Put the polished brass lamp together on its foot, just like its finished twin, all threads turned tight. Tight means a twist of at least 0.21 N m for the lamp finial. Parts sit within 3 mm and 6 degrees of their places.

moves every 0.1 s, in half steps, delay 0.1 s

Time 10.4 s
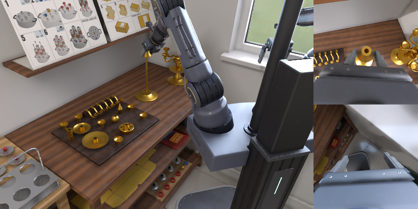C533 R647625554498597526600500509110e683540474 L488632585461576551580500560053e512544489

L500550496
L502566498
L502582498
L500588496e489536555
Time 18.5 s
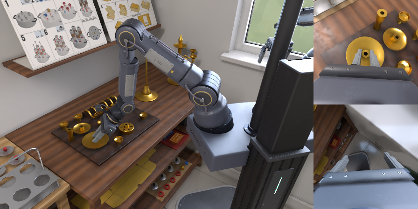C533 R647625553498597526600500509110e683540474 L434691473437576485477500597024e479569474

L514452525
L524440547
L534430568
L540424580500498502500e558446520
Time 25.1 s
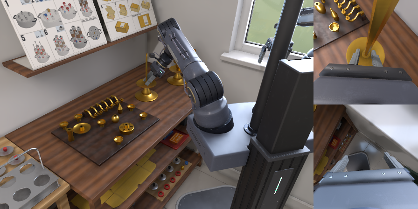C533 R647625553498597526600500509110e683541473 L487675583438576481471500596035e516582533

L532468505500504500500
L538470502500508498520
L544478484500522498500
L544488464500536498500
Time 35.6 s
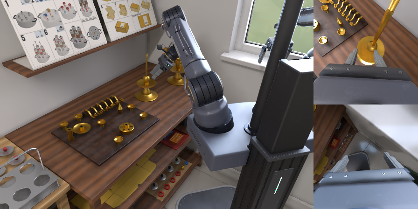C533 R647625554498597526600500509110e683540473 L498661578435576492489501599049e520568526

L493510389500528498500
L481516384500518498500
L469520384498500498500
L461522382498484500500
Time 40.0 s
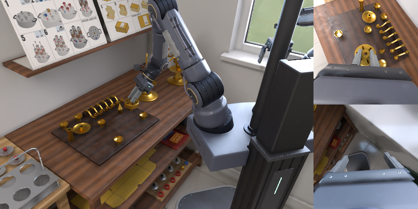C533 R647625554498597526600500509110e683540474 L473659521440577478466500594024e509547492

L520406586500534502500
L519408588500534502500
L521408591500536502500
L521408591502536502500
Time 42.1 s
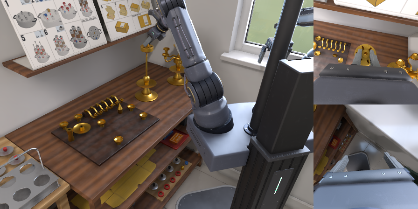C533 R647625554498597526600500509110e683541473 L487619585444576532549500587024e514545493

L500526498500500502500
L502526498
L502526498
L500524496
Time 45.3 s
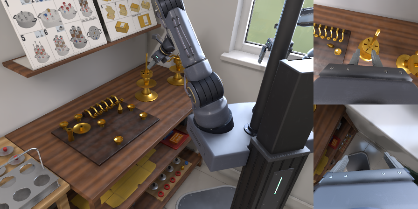C533 R647625553498597526600500509110e683540474 L492645572451582529551500586034e511547495

L426538457488506481500
L413550463488506481500
L407558469488506481500
L406560473488506481500
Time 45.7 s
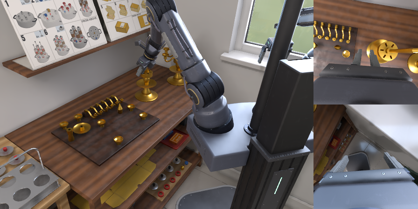C533 R647625554498597526600500509110e683540474 L477654564462590524554500584024e505549491

L408560475490504483500
L408560475490504483500
L412558475489506485500
L414558476489506485500
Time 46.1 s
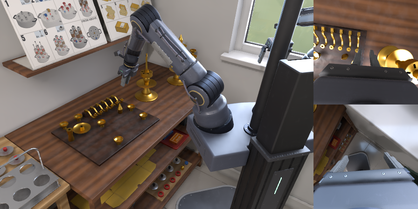C533 R647625554498597526600500509110e683540474 L457668559476596517556500583024e491561491

L416560476489506485500
L426556477489506485500
L448540481493504489500
L467526485494502495500
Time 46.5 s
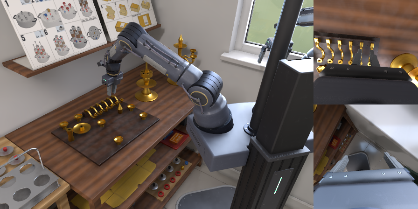C533 R647625553498597526600500509110e683540473 L439681554489599510560499580024e478580491

L487510493
L498502498500500500500
hold
hold
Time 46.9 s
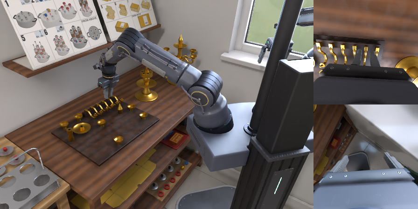C533 R647625553498597526600500509110e683540473 L437683553489599509560499580024e477582491

hold
hold
L502496500
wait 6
L500510498500502500500
L498522500
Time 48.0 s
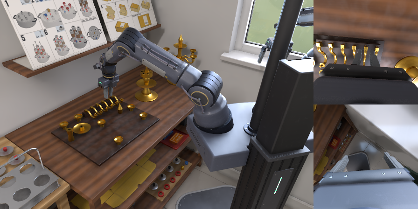C533 R647625553498597526600500509110e683540474 L437683554489599509560500580024e477583491

L498528502
L498522502500500502500
L500512500
hold
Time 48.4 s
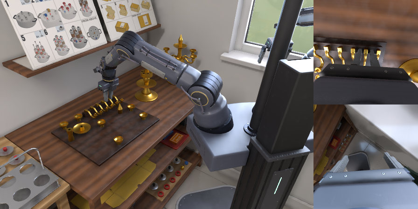C533 R647625554498597526600500509110e683540474 L436688554489599508561500580024e476586493

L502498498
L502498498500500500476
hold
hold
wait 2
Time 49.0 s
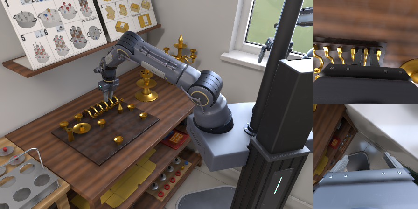C533 R647625553498597526600500509110e683540473 L436688554489599508561500580012e476586493

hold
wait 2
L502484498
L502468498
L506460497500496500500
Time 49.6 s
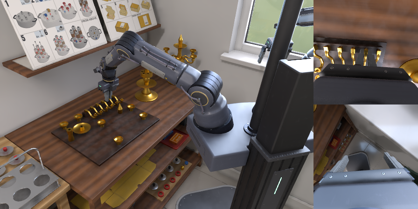C533 R647625554498597526600500509110e683540474 L436688554489599508560500580011e476586493

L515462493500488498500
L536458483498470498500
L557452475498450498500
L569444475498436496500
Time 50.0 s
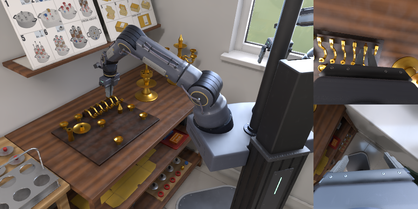C533 R647625553498597526600500509110e683540474 L442678552488599506547500588001e481574491

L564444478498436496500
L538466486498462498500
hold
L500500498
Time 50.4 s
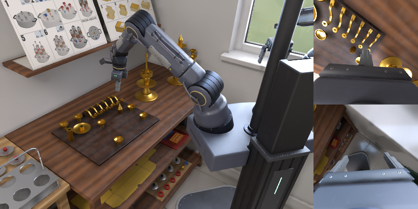C533 R647625553498597526600500509110e683540474 L452669548489599501514500599000e487565490

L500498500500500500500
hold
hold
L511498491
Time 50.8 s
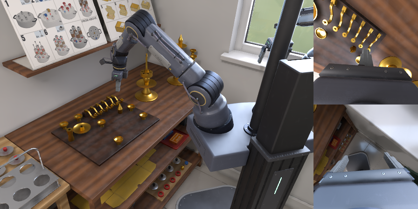C533 R647625553498597526600500509110e683540474 L452669548489599501513500599000e487565490

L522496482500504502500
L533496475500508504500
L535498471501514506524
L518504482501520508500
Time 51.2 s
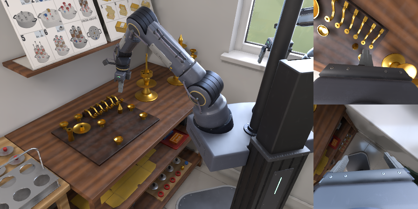C533 R647625553498597526600500509110e683540474 L457669544486599502519500598000e489561487

L494510495501524510500
L464520515501530512500
L439526528503536514500
L426530537507540515500
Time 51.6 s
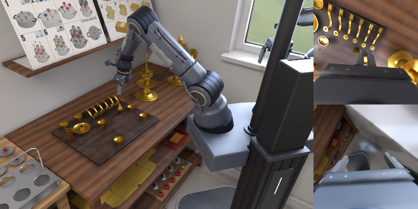C533 R647625554498597526600500509110e683540474 L451673546479597507540502592023e487564488

L428530537507538515500
L447526527505528513500
L470520515505518509500
L489508507504510504500
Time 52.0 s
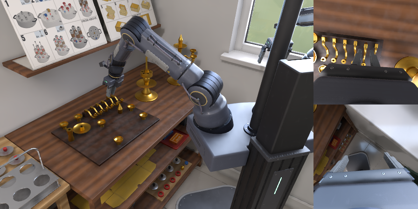C533 R647625554498597526600500509110e683540474 L439679552473595516559503581024e482572490

hold
L500498500
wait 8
L500500498504500500500
L498504498506500499500
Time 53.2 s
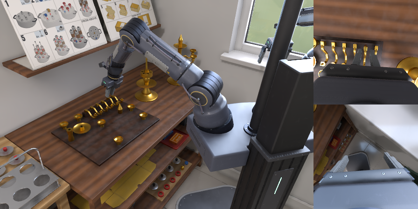C533 R647625553498597526600500509110e683540474 L439680553473595517560503580024e481573490

L496514500506500499500
L496524504
L494524503
L496518504
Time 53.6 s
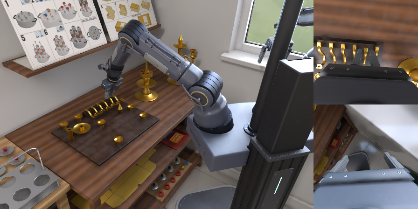C533 R647625553498597526600500509110e683540474 L437684553474594520560500580024e479576490

L498508500
hold
hold
L502498498500500500476
hold
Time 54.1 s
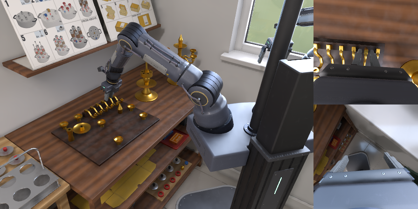C533 R647625553498597526600500509110e683540474 L437686554474594520560500580024e479577491

hold
hold
hold
hold
hold
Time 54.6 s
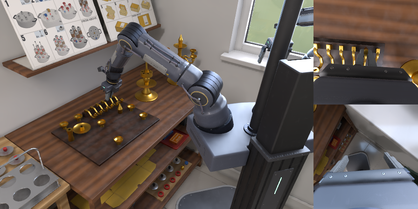C533 R647625553498597526600500509110e683540474 L437686554474594520560500580011e479577491

hold
L502482498
L504468498
L515460493
L529460489500502500500
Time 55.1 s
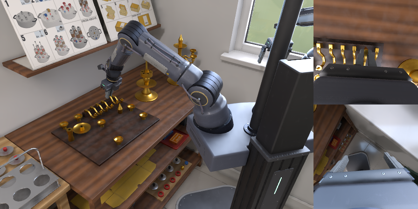C533 R647625553498597526600500509110e683540474 L438681553474594520560500580011e480573489

L556452485498506498500
L582442488496510496500
L598434502496516496500
L601434516495520493500
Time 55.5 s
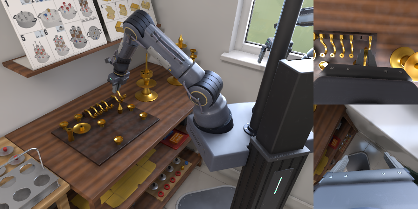C533 R647625553498597526600500509110e683540474 L451671551476595520564500577011e485565485

L597434538493524493500
L593436553491528493500
L588440565491530491500
L586446571491530491500
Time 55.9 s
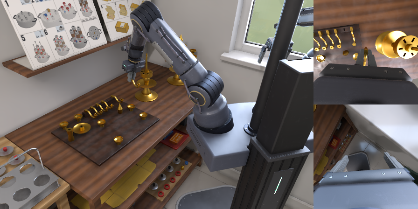C533 R647625554498597526600500509110e683540474 L473656562486597518579500561011e493557486

L584456570489530493500
L580470566490528495500
L562490546492522495500
L542504526496514498500
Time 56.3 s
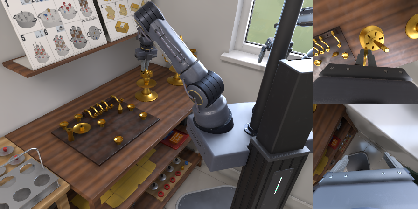C533 R647625554498597526600500509110e683540474 L489650576493599513590500544011e495560496

L519506510
hold
hold
hold
hold
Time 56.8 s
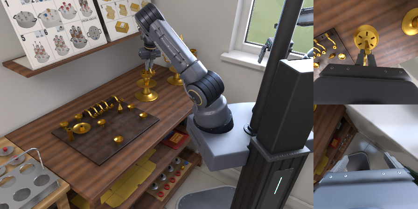C533 R647625553498597526600500509110e683540473 L492651577494599513591500541011e495561498

hold
L500500496
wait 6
L500504500
L500510500498502500500
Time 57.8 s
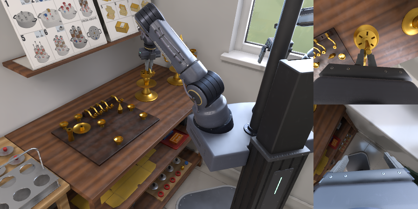C533 R647625553498597526600500509110e683540473 L492652577494599513591500542011e495561498

L500514498
L500512498
hold
hold
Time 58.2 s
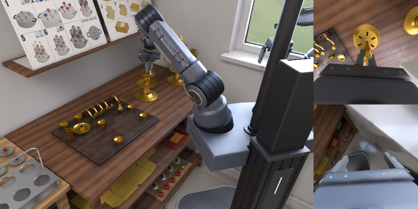C533 R647625553498597526600500509110e683540473 L492654577494599512591500541011e494562499

L500498498
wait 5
L500504498
L500510498
L500512498
L500510498
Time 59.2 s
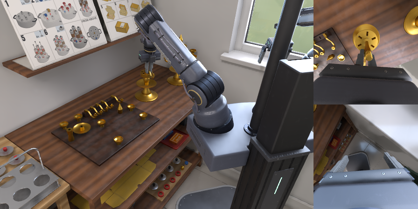C533 R647625554498597526600500509110e683540473 L492656577494599512591500541011e494563500

L500506498
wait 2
L500498498500500500510
L500498498500500500507
hold
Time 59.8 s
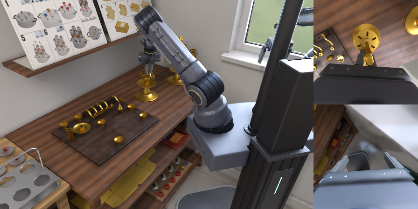C533 R647625554498597526600500509110e683540473 L492657577494599512591500541011e494564500

hold
hold
hold
hold
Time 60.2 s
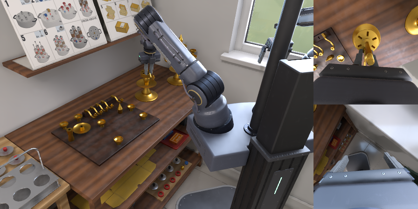C533 R647625554498597526600500509110e683540473 L491657577494599512591500541018e494564500

hold
L502482496502500500500
L503466494502498500500
L491452487502496500500
L478450478500492500505
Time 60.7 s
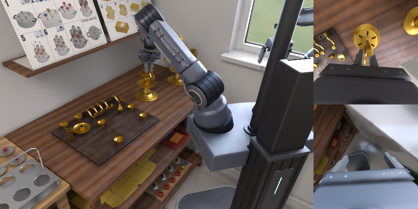C533 R647625554498597526600500509110e683540473 L491651576494599513591500542018e495560497

L456470461500486500500
L441498448500482500500
L430528435500478498500
L425548428500476500500
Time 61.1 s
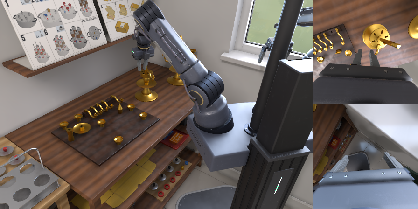C533 R647625553498597526600500509110e683540474 L479650566493599512585499553023e493557489

L423564426500476500500
L426568431500476500500
L426570436500478500500
L423568444500478500500
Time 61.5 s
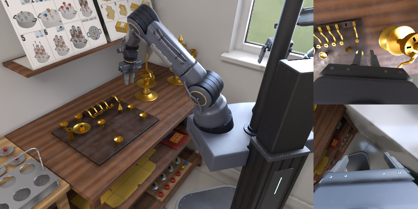C533 R647625554498597526600500509110e683540474 L463664551491599511574499567023e488561484

L412568453500478500500
L405562467500480500500
L401554482500484502500
L406544497500486502500
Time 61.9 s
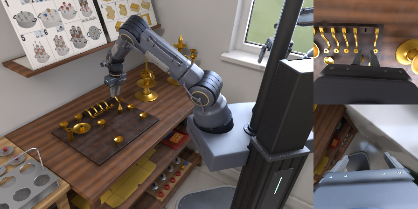C533 R647625553498597526600500509110e683540474 L442678544490599509563499577023e479573484

L431528507
L457514510500496500500
L481502508
L496498504502500502500
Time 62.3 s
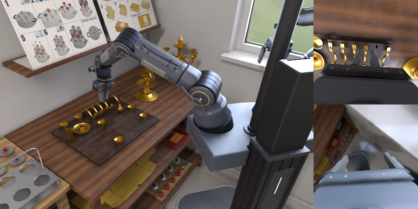C533 R647625553498597526600500509110e683540474 L431683546490599508560499580023e476581487

hold
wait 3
L502496500
hold
hold
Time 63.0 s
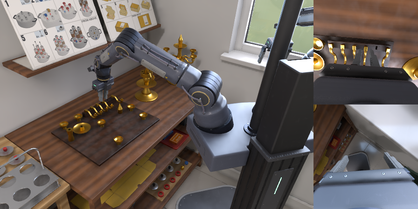C533 R647625553498597526600500509110e683540474 L431683546489599509560499580023e476581487

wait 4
L502510500
L500522500498500500500
L498526500
L498524500
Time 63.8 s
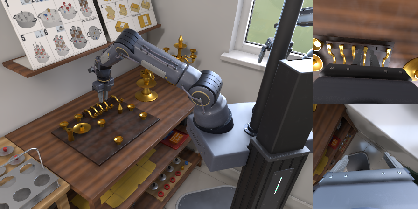C533 R647625553498597526600500509110e683540474 L431686546489599508560500580023e475584489

L500514498
hold
hold
L500496498500500500477
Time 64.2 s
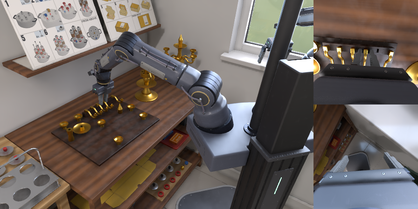C533 R647625553498597526600500509110e683540474 L431689546489599508560500580023e474586489

hold
hold
L502498500
hold
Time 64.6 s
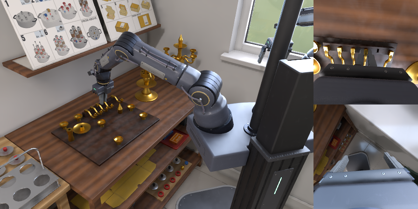C533 R647625553498597526600500509110e683540474 L431688546489599508560500580011e474586489

hold
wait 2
L502484500
L502468498
L508462499502496500500
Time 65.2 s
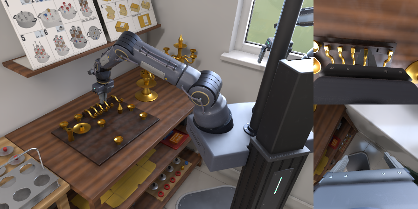C533 R647625554498597526600500509110e683540474 L431686546489599508560500580011e475584489

L518464498500488500500
L544468500498470500500
L568466501498450498500e531448509
L586458504498436498500
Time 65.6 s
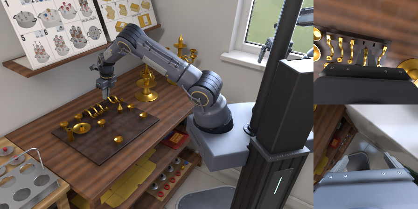C533 R647625553498597526600500509110e683540474 L437680547488599506547500588011e478578489

L592448507498426496500
L587440513500422496500
L576436520500422496500
L557428530498424496500
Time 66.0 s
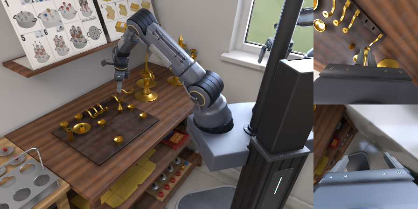C533 R647625553498597526600500509110e683540474 L457667550489599499487500599011e490562493

L544422539500422496500
L536426546500422498500
L531436551500424498500
L528450559502424498500
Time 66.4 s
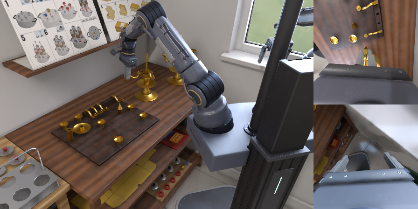C533 R647625553498597526600500509110e683540474 L465651559493600494435500576011e498559499

L526460563502422498500
L526470567502422498500
L527478569504422498500
L534492568502424500500
